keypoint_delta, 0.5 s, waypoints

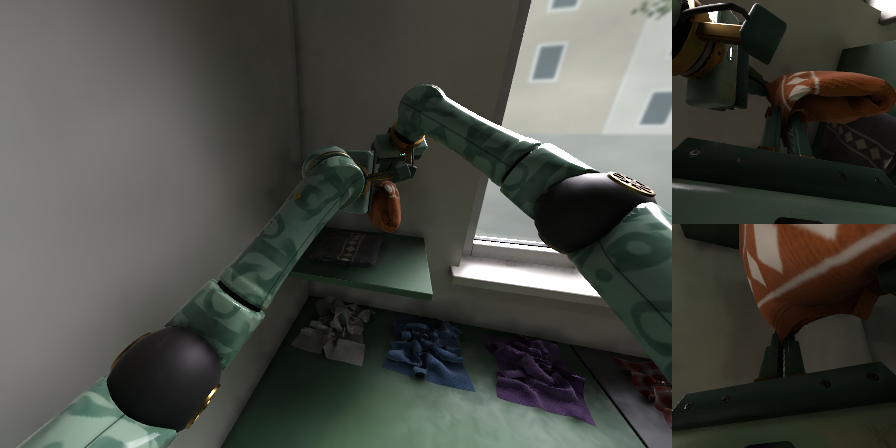R 128 103 633, -14 65 75, -97 6 -24, 5. L 83 117 524, 42 24 87, -9 97 -22, 9. Base. Head -12 22. Camera 1393, 0 38 93, 100 0 0

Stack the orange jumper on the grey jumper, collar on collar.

R463566513493501497502501498 L458584516491508500491518501 B500500500 E500501
